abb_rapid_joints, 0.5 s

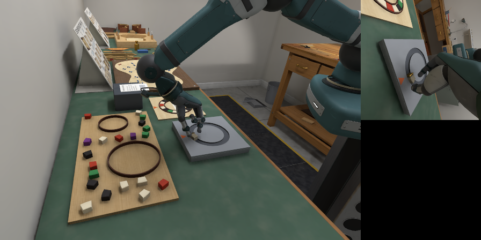R joints -24 60 70 93 140, 487 203 54, -35 26 -90, -58 -82 -1, 14, tips 15 26 125, 15 67 125, 7 44 71. Torso joints 681. Base. Camera 376 767 429, 23 -83 -51, -95 -31 6
MoveAbsJ [-24.2,60.5,70.2,92.9,140.3], vmax, fine, tool0;
g_MoveTo 14.1;
Set_thumb [14.9,26.2,124.6];
Set_index [15.1,67.0,125.4];
Set_middle [6.6,43.6,70.7];
Set_torso [680.6];
Set_base [0.0,0.0,0.0];

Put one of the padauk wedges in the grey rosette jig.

MoveAbsJ [-24.9,56.8,68.7,78.1,104.5], vmax, fine, tool0;
g_MoveTo 14.4;
Set_thumb [15.0,26.0,124.6];
Set_index [14.7,66.8,125.3];
Set_middle [6.6,43.3,73.7];
Set_base [0.1,0.0,0.0];
